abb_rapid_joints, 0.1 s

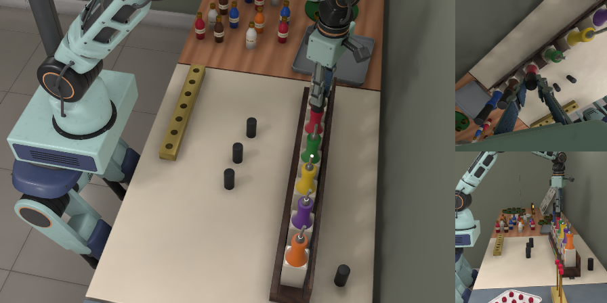R joints 7 34 30 81 -17 70 47, 565 127 1030, 0 0 -100, -38 -93 0, 25. Torso joints 339. Base. Camera 541 -785 1903, -13 62 -77, 98 21 0
MoveAbsJ [6.9,33.5,30.5,80.9,-17.0,70.3,47.4], vmax, fine, tool0;
g_MoveTo 25.4;
Set_torso [339.2];
Set_base [0.0,0.0,0.0];

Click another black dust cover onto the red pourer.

MoveAbsJ [7.0,33.5,30.4,81.1,-17.0,70.2,47.4], vmax, fine, tool0;
g_MoveTo 0.5;
